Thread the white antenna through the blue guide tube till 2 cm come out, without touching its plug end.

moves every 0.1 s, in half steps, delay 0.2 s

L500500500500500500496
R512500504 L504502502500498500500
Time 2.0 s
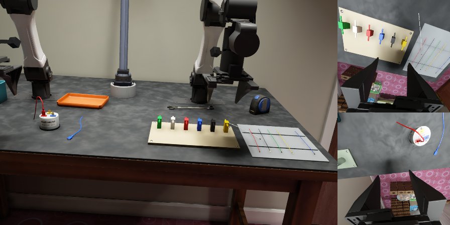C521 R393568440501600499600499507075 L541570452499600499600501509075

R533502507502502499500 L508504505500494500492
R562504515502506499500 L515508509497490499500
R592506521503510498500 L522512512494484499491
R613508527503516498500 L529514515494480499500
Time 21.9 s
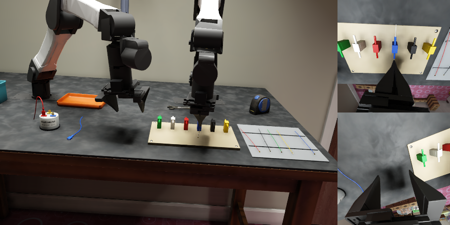C521 R475583461509599508598493484075 L526588452500600497599500484000

hold
hold
hold
L498498501500498500514
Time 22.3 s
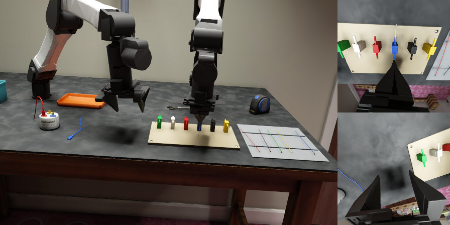C521 R475583461509599508598493484075 L526589452500600496599500484000

hold
hold
hold
L497486502498498501506
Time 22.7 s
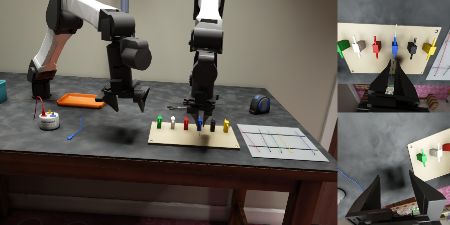C521 R475583461509599508598493484075 L526589452500600496599500484014

L497464502
L497436509498498501512
L496410517
L498404530504500500508
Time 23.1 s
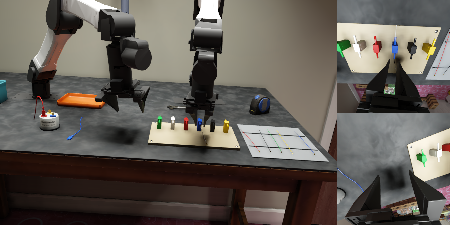C521 R475583461509599508598493484075 L526587452500600495599500485030

L500412538507500500500
L502434539
hold
L500478526
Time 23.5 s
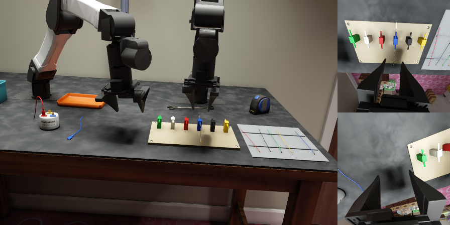C521 R475583461509599508598493484075 L526573452499600492599499484040

hold
hold
hold
hold
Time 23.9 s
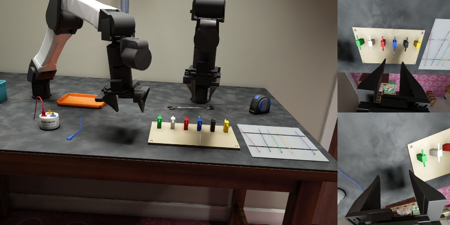C521 R475583461509599508598493484075 L526570456500600496599500484040

L498496501
hold
hold
hold
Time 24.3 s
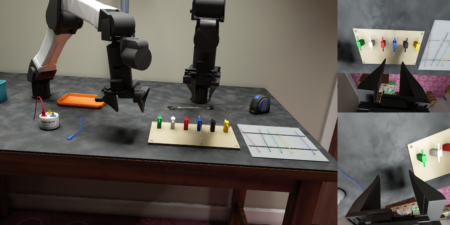C521 R475583461509599508598493484075 L526570456500600496599500484040

hold
hold
hold
hold
